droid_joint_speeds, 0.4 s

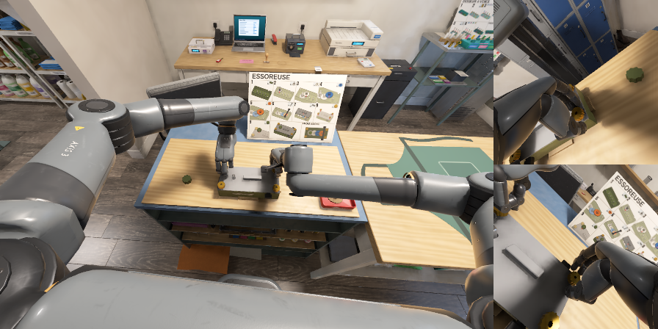R joints 57 55 -86 118 23 -62 84, 531 -63 81, 0 0 -100, 98 19 0, 33, tips 16 22 124, 26 71 125, 6 71 125, -13 42 61. L joints 75 39 -84 73 116 -96 -130, 526 139 82, 1 1 -100, 100 6 1, 35, tips 17 -20 124, 26 -73 125, 6 -71 125, -13 -40 62. Torso joints 745. Base. Head 6 53. Camera 124 7 642, 60 6 -80, 10 -99 0

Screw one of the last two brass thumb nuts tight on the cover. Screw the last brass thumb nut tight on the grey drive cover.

[0.67, 0.24, -0.58, -0.17, 1.20, 1.43, -2.02, 0.66, 0.000, 0.002, 0.000, 0.000, 0.000, 0.000, 0.000, 0.000, 0.000, 0.000, -0.003, 0.011, -0.18, 0.52, 0.13, 0.41, 0.32, 0.86, 1.28, 0.65, 0.000, 0.000, 0.000, 0.000, 0.000, 0.000, 0.000, 0.000, 0.000, 0.001, -0.001, 0.007, 0.000, 0.000, 0.000, 0.000, 0.00, 0.00]
